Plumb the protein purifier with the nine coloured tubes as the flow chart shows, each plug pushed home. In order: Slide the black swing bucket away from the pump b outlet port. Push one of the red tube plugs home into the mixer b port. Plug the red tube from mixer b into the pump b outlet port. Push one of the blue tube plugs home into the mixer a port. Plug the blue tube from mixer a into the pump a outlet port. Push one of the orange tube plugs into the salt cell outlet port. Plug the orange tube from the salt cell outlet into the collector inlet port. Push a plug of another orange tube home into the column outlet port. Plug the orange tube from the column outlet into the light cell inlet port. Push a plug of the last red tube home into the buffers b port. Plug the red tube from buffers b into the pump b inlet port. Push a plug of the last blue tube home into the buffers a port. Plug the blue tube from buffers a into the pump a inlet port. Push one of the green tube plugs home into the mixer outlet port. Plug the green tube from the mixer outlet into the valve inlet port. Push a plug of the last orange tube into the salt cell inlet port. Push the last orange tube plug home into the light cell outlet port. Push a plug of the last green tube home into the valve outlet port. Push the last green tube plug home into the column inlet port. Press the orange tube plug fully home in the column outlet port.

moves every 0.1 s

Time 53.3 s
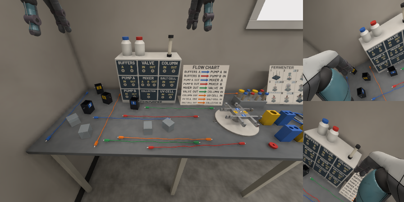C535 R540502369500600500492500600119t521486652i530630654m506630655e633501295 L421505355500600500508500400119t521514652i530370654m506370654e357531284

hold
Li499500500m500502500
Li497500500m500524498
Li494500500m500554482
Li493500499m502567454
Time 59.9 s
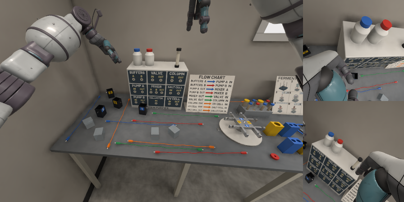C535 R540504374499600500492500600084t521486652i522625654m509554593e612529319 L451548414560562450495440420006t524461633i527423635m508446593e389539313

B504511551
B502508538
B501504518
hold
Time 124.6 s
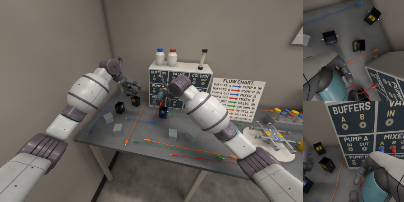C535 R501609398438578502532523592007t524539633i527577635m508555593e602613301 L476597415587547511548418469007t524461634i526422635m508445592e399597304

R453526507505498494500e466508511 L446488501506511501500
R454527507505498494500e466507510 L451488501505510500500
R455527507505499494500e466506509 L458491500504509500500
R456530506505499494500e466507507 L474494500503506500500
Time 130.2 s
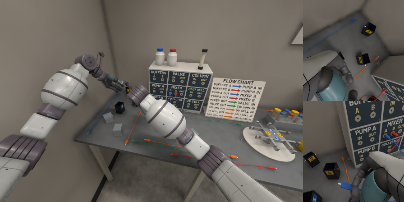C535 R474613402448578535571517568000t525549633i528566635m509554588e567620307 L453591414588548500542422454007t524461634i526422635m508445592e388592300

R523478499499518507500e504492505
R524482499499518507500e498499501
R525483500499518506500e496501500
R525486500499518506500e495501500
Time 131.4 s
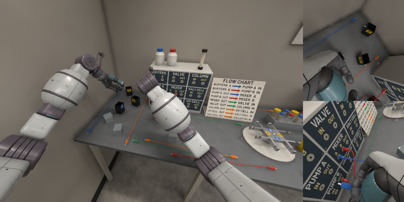C535 R506605409469565569591542500000t525549633i528566635m509554589e562622306 L453591414588548500542422454007t524461634i526422635m508445592e387592300

R507525514501519505500e479506496
R505524516501519505500e472506496
R505521519501519505500
R505516521501515504500
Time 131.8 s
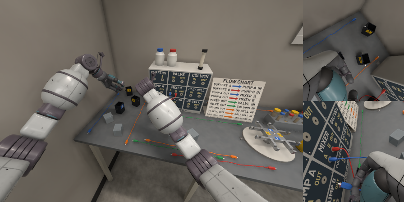C535 R510615417485563576583550476000t525549633i528566635m509554589e552624305 L453592414588548500542422454007t524461634i526422635m508445592e388592300

R505508523501510502500
R505503521501505501500
R504500517
R503500511
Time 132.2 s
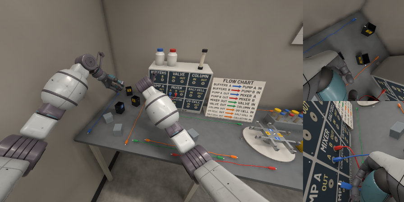C535 R512617426490562578579552469000t525549633i528566635m509554589e548620308 L453592414588548500542422454007t524461634i526422635m508445592e388592300

hold
hold
Rm500500499
hold
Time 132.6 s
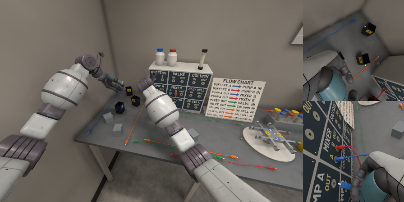C535 R512617427490562578580552469000t525549633i528566635m509554588e548620308 L453591414588548500542422454007t524461634i526422635m508445592e387592300

hold
R502502505
R503504508
R503503508
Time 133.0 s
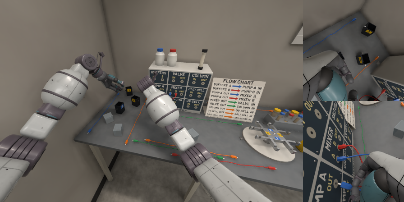C535 R513618429490561578580552469000t525549633i528566635m509554588e548619309 L453591414588548500542422454007t524461634i526422635m508445592e387592300

R501501505
R501499504e503496503
R501499503
R502499502
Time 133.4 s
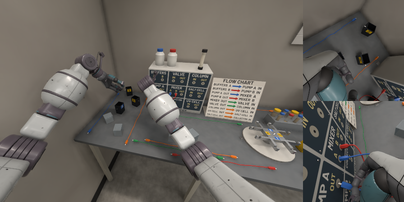C535 R514618430490562578580552469000t524549633i528566635m509554588e548618310 L453591414588548500542422454007t524461634i526422635m508445592e388592300

R501499501
R502497499
R504495498
R506494498
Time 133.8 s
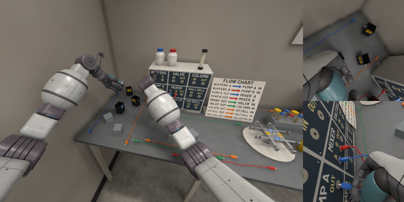C535 R514617430490561578580552469000t524549633i528566635m509554588e549618310 L453592414588548500542422454007t524461634i526422635m508445592e388592300

R506493498m500500501
R506493499t501504498i501496498
R505494501i501495498
R504496502t502505497
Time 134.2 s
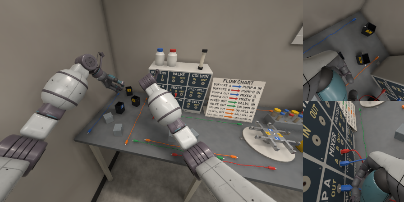C535 R516615429490562578580552469000t523548633i528567635m509554589e550618310 L453591414588548500542422454007t524461634i526422635m508445592e388592300

Rt502506497i501494497m500500499
hold
hold
Rt502507496i501493496m500500499
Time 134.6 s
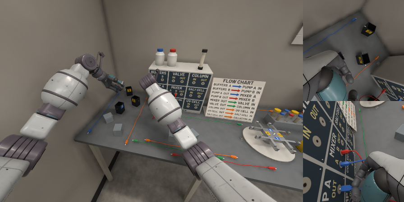C535 R517614429490562578580552469000t523549633i528566635m509554588e550618310 L453591414588548500542422454007t524461634i526422635m508445592e388592300

hold
Rt503508496i502492496
hold
Rt503509496i502491496m500500499
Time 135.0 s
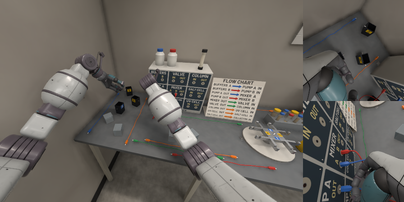C535 R517614429490562578580552469000t523549633i528566635m509554587e550618310 L453591414588548500542422454007t524461634i526422635m508445592e388592300

Rt503509495
Rt503510495i501490495m500500499
R500499502m500500499
Rt503511494i502489494
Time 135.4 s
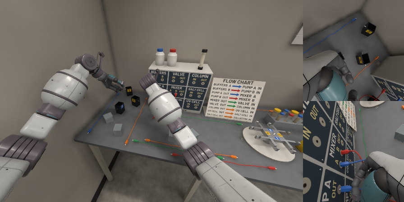C535 R517614429490562578580552469000t523550633i528566635m509554586e550618310 L453591414588548500542422454007t524461634i526422635m508445592e388592300

Ri502489494m500500499
Rt502512494
Rm500500499
Rt502509495i497492496
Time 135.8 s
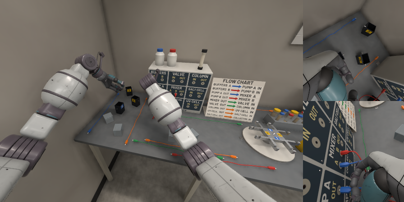C535 R517614429491562578579552469000t522550633i532565634m509554585e550618310 L453591414588548500542422454007t524461634i526422635m508445592e387592300

Rt502506497i497494498
Rt502503498i497497499m500500501
Rt503503498m500500502
hold
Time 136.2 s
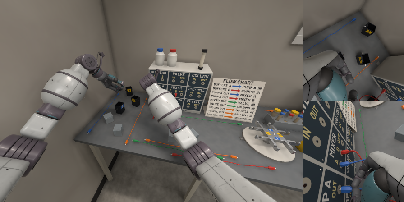C535 R517614429490562578580552469000t521549633i528566635m509554586e550618310 L453592414588548500542422454007t524461634i526422635m508445592e388592300

Rt504505497i501495498m500500502
Rt504506497
R501499504i501494498
R503499507t504507497i501494497
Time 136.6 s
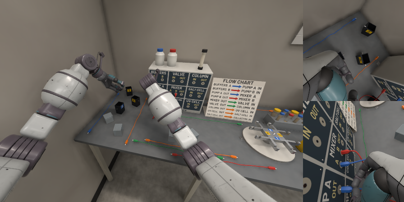C535 R517614429490562578580552469000t521549633i528566635m509554587e550618310 L453591414588548500542422454007t524461634i526422635m508445592e388592300

R504499510
R504500512t504508496i501492496m500500499
R504500513
R505500515
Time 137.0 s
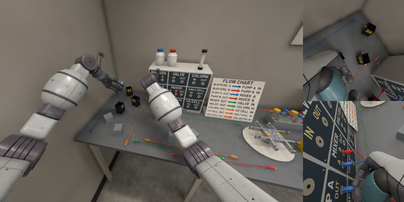C535 R518614431490561578580552469000t519551631i527567636m509554587e550617311 L453591414588548500542422454007t524461634i526422635m508445592e388592301

Rt507508498i502489495
hold
hold
Rt507509497i502488493m500500499
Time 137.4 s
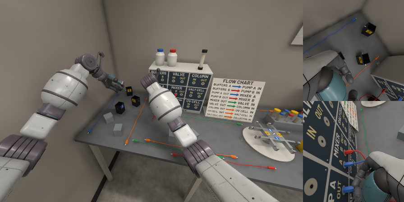C535 R518614433490561578580552469000t518551631i527567636m509554586e550616312 L453591414588548500542422454007t524461634i526422635m508445592e388592301

hold
Ri503487493m500500498
Rt508510496i503486492
R503502509
R502501510
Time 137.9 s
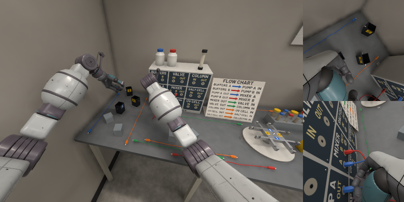C535 R518614433491561578580552469000t518551630i528567636m509554584e550616312 L453591414588548500542422454007t524461634i526422635m508445592e388592301

Rt508512495i503485491
R502502509
R502502509
Rt508513495i504483491m500501499
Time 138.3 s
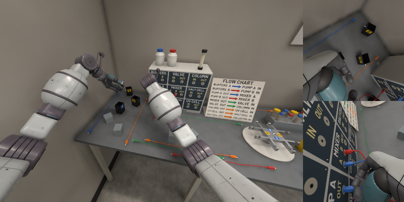C535 R518614433491561579580552469000t518552630i527567636m509554584e550616312 L453591414588548500542422454007t524461634i526422635m508445592e388592301

hold
Rt508514494i504483490m500500498
hold
R501502509i504482489m500500499
Rt508515493i504481488
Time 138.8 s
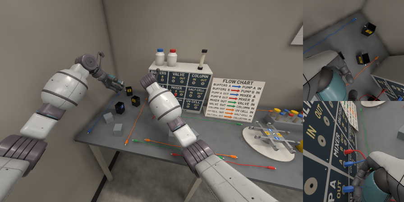C535 R518614433491561579580552469000t519552630i527567636m509555582e549616312 L453591414588548500542422454007t524461634i526422635m508445592e388592301

R501502510
hold
Rt508516492i504480487m500500499
hold
hold
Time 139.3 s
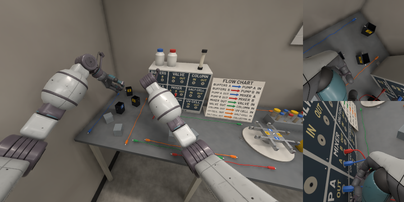C535 R517615433491561579580552469000t519553630i528567636m509555582e549616312 L453591414588548500542422454007t524461634i526422635m508445592e388592301

Rt508517491i504479486m500500499
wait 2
R500501504t509518491i505478485m500501499
R500500500
R500500499t507510495i503485490m500500502
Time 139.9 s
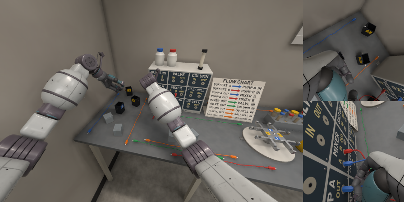C535 R517615432491561578579552469000t519554630i528566635m509556580e549617311 L453591414588548500542422454007t524461634i526422635m508445592e387592300

Rt505497500i501500496m500499508
Rt503487503i499511499m499499510
Rt503486503i498512500m499500508
Rt505486503i498512501m500500506
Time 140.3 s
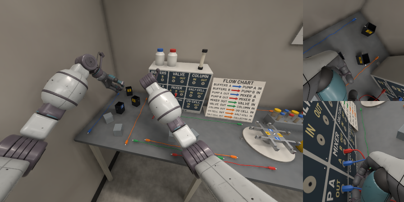C535 R517614432490561578580552469004t522541632i527576635m508555590e549617311 L453592414588548500542422454007t524461634i526422635m508445592e388592300

R500500501t503493502i499504501m500500503
Rt501499500
Rt500502500 L500498500
Ri500499500 L501490499501501501500
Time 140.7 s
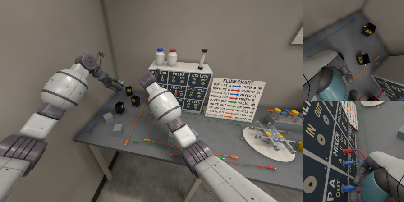C535 R517615432490561578580552469009t524538633i526578635m508554592e549617311 L453591414588548500542422454007t524461634i526422635m508445592e388592300

Rt500501500 L504482498504504502500
L513485494507508504500
R501499500e504498502 L523495489510511506500
R503495499 L534504483511512507500
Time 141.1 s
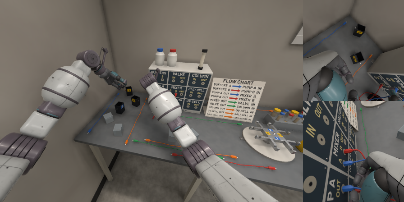C535 R517614432490561578580552469007t524539633i526578635m508554592e550616311 L460587411584554495541431440007t524461634i526422635m508445592e388590301

R505489498 L541510479511512507500
R503486489 L545513476510512506500
R504483479 L546514476509511505500
R509480470500496501500 L546514476509510505500
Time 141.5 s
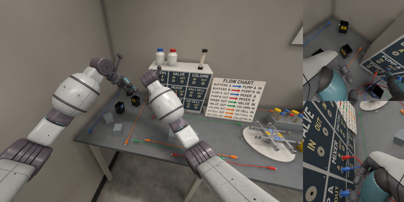C535 R519608425490561578580552470007t524539633i526578635m508554592e552617310 L479592400577563490535445424007t524461634i526422635m508445592e390597299

R518477466500492503500e528514488 L546514475508509504500e508512497
R531481468500487505500e540517483 L547515475507508504500
R542487473500484506500e547518479 L547514475507508504500
R549493477500483506500e549517476 L547515475506508504500
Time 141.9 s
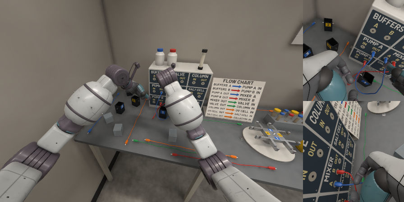C535 R532600412471559575580558486007t524539633i526578635m508554592e567624303 L498599390572569489529456415007t524461634i526422635m508445592e395602298

R551495481500483507500e549514475 L546515476506507503500
R551496482500483507500e547511474 L546515476506507503500
R551497482500484506500e545510473 L546515476505507503500
R552496482501484506500e542507473 L546515475505507503500
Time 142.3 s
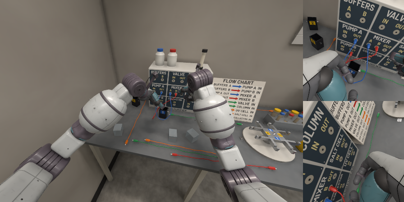C535 R553598404448555565576565505007t524539633i526578635m508554592e587629292 L518605379567573487521465409007t524461634i526422635m508445592e402607299

R552496482501483507500e540505473 L546516475505506503500
R551496483501483507500e537502475 L546515475505506503500
R551496483500484506500e538498476 L546514475505506503500
R551497483500484506500e550490474 L546515476505506503500
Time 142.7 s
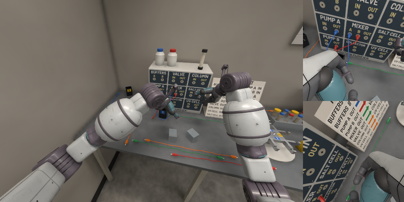C535 R573596396429549551566571523007t524539633i526578635m508554592e603630282 L537612369562577488515473405007t524461634i526422635m508445592e412611301

R551497483501483507500e552486472 L546515475505506503500
R552497482501483507500e553481471 L547515475505505503500
R551496483501484507500e544481475 L546514475505505503500
R551496483500484506500e534483480 L546515475505505503500
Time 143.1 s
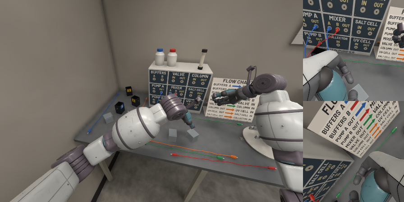C535 R594594388415541532551576539007t524539633i526578635m508554592e624623270 L557618358557581489508481402007t524461634i526422635m508445592e425614303

R549497483501483506500e536478481 L545515475505505502500
R549497484501484506500e536475482 L545516476504505502500
R549497484501485506500e536470483 L546516475504505502500
R543497486500486506500e528473489 L547514475504505502500
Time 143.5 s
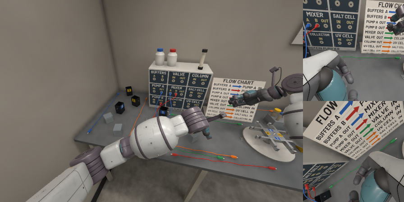C535 R614592380406533511534579551007t524539633i526578635m508554592e639613263 L577625347554584490501487401007t524461634i526422635m508445592e439617303

R534498488500489504500e521477492 L546515475504505503500
R518500493500494502500e512487495 L545517475504505503500e536500500
R507499498 L544517476505505502500e529486510
L541522477504504502500e523471520
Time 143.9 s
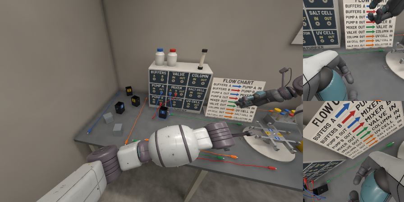C535 R621592377405530503527580553007t524539633i526578635m508554592e645606260 L596632337549587492494494400007t524461634i526422635m508445592e454615304

R499499501500500500500 L534525482504503502500e519465522
L521528489502503501500e512481511
R500501500 L509528495e504500500
L501524499e499508495
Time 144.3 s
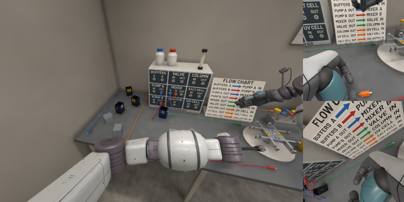C535 R621592377405530503527580553007t524539633i526578635m508554592e645606261 L604644332548588492491496401007t524461634i526422635m508445592e460607309

L499517500
L499509501
L500504500
hold
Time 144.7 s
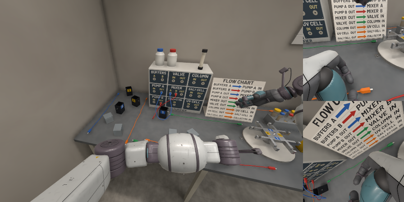C535 R621592377405530503527580553007t524539633i526578635m508554592e645607261 L604648332548587492491496401007t524461634i526422635m508445592e459609308

hold
L508508499500499500500
L514516498
L512519498501499500500
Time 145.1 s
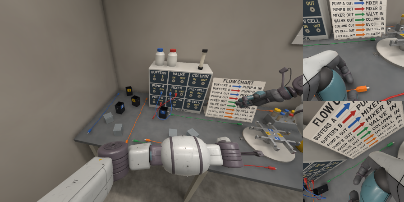C535 R621592377405530503527580553007t524539633i526578635m508554592e645607261 L608652332548587492491496400007t524461634i526422635m508445592e463611306

L505515500e504504497
L500511500
L499505501500500500500
Lt500498499i500502499
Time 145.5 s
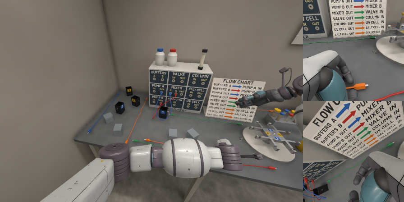C535 R621592377405530503527580553007t524539633i526578635m508554592e645607261 L608655332548587493492497400007t525461633i527422635m508445592e464612306

Lt500495498i501505499m500500497
Lt500488495i502511496m501500496
Lt501481491i503518491
L500500499t502479490i503519490m500500496
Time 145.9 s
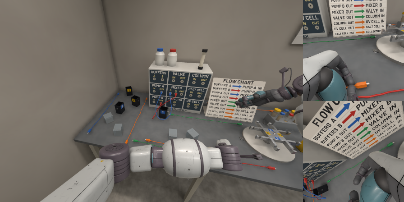C535 R621592377405530503527580553007t524539633i526578635m508554592e645607260 L608656332548588493492497400000t526452629i528432631m509445589e464612305

L500495500t502484493i503514493m500500496
L500489500t501487494i502513494m500500496
L500483500t500489495i501511495m500500496
L500477500t500492497i501509497m500500496e501490507
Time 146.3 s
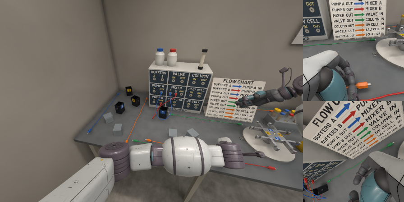C535 R621592377405530503527580553007t524539633i526578635m508554592e645607260 L608650332548588493492497400000t526450631i528432633m509445583e464611306

L500474500t498493497i498508497m500500496e501487508
L500478500t500492497m500500496e501490506
Lt500491496i501509496m500499497e501495503
hold
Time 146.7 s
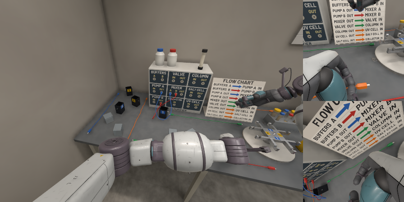C535 R621592377405530503527580553007t524539633i526578635m508554592e645607261 L608643332548588493492497400000t525450632i528432634m509445579e464607309

L501500500i502510495
Lt501490495
hold
L500497500
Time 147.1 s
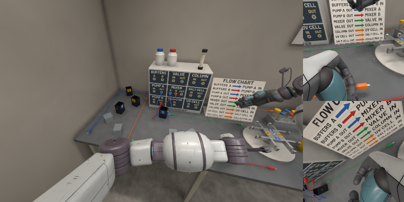C535 R621592377405530503527580553007t524539633i526578635m508554592e645607261 L608643332548588493492497400000t525450632i528433635m509444579e464607309

L500482500499498499500
L500464500498496499500e503478512
L499453499496494498500t501489494i502511494e505462521
L500448498495491497500e506449525
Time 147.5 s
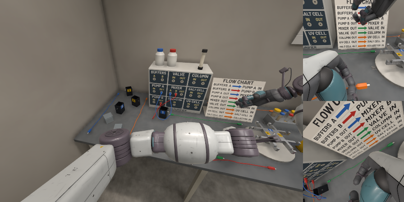C535 R621592377405530503527580553007t524539633i526578635m508554592e645607261 L608630332550586494498494400000t525450632i528433635m509444579e465599313

L499448497494489497500t501486492i503513492e507444525
L500446498494489497500t501484491i503515491e508441522
L500447497494490497500t502481489i504517489e508437519
L500446497494490497500t502479487i504520487e507428517
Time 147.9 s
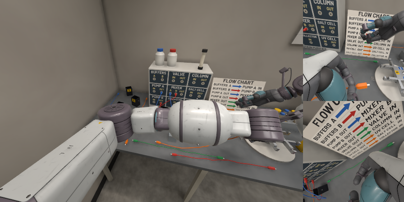C535 R621592377405530503527580553007t524539633i526578635m508554592e645607260 L608608331556583495513485402000t526450633i528433635m509444579e468575322

L499446498494489498500t503477485i505522485e508424513
L500447499494489498500e507422508
L501447500494490497500e507429503
L501447502494490497500e504432499
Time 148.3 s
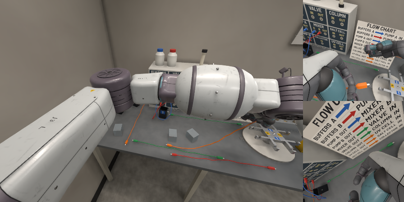C535 R621592377405530503527580553007t524539633i526578635m508554592e645607261 L608582331561579498529475408000t526449633i528433635m509444579e470543326

L501447504494489497500e503433495
L503446507494489497500e504435491
Re500499501 L504448511494490497500e505434486
L505450516494490497500e505443485
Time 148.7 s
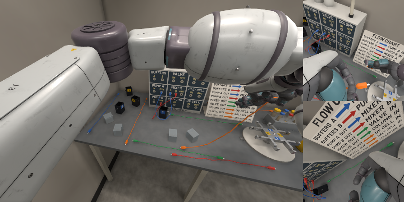C535 R621592377405530503527580553007t524539633i526578635m508554592e645607261 L610563334565576501540467415000t526449633i528433635m509444579e472515323

L507452522494489497500e507453484
L508456528494489497500e510464485
L509462535495489497500e513475487
L509471540495490496500e515477487
